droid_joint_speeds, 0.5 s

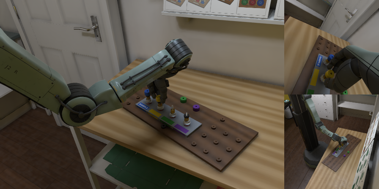R joints 10 25 80 38 -102 -81, 622 30 891, 1 0 -100, 17 99 0, 29, tips 20 32 148, 31 80 150, 8 80 150, -13 48 80. Torso joints 706. Base. Camera 142 -632 1473, 43 70 -57, 80 -58 -12

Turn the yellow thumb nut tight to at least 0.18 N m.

[-0.08, 0.29, -0.50, -0.09, -0.34, -0.82, 0.83, 0.000, 0.007, 0.000, 0.000, -0.012, 0.000, 0.001, -0.009, 0.000, 0.000, 0.000, 0.000, 0.000, 0.000, 0.000, 0.000]
